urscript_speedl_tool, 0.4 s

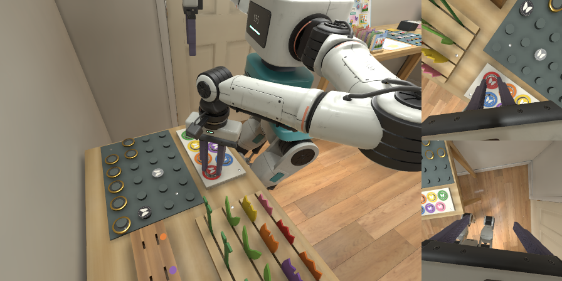R -70 255 836, 0 100 0, -14 0 99, 128. L 13 450 387, 0 100 0, -94 0 34, 32. Base. Camera 1285, 1 67 75, 100 -2 0

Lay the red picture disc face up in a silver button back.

speedl(in_tool([0.000, 0.000, 0.000, 0.00, 0.00, 0.00]), a=5) # right
rq_move(0) # right
speedl(in_tool([0.001, 0.000, 0.006, 0.00, 0.00, 0.00]), a=5) # left
rq_move(200) # left
set_base([0.000, 0.000, 0.000])
